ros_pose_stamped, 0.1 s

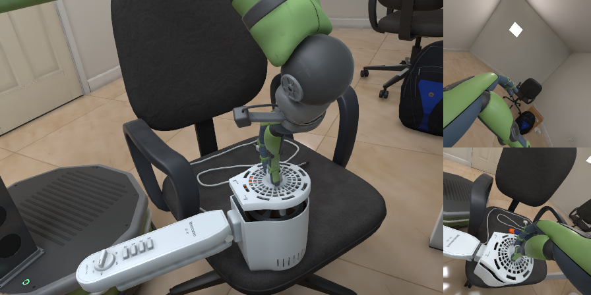R 17 -793 622, 0 0 -100, 79 62 0, 19, tips 18 52 144, 23 86 144, 6 86 144. L 533 -87 1014, 38 -88 -27, -92 -36 -12, 118, tips 15 27 141, 23 -110 144, 6 -110 144. Camera -432 -980 987, 72 47 -52, 50 -86 -10
right_pose: {position: {x: 0.0165, y: -0.7929, z: 0.6221}, orientation: {x: -0.437, y: -0.899, z: 0.002, w: 0.000}}
right_gripper: {position: 0.0186}
right_thumb: {thumb_x: 0.0182, thumb_y: 0.0524, thumb_z: 0.1443}
right_index: {index_x: 0.0232, index_y: 0.0858, index_z: 0.1440}
right_middle: {middle_x: 0.0065, middle_y: 0.0861, middle_z: 0.1435}
left_pose: {position: {x: 0.5325, y: -0.0867, z: 1.0142}, orientation: {x: 0.638, y: -0.478, z: 0.524, w: 0.300}}
left_gripper: {position: 0.1181}
left_thumb: {thumb_x: 0.0151, thumb_y: 0.0275, thumb_z: 0.1409}
left_index: {index_x: 0.0232, index_y: -0.1102, index_z: 0.1438}
left_middle: {middle_x: 0.0061, middle_y: -0.1103, middle_z: 0.1437}

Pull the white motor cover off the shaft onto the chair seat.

right_pose: {position: {x: 0.0167, y: -0.7922, z: 0.6545}, orientation: {x: -0.437, y: -0.899, z: 0.002, w: 0.000}}
right_gripper: {position: 0.0031}
right_thumb: {thumb_x: 0.0186, thumb_y: 0.0660, thumb_z: 0.1405}
right_index: {index_x: 0.0223, index_y: 0.0775, index_z: 0.1432}
right_middle: {middle_x: 0.0072, middle_y: 0.0768, middle_z: 0.1418}
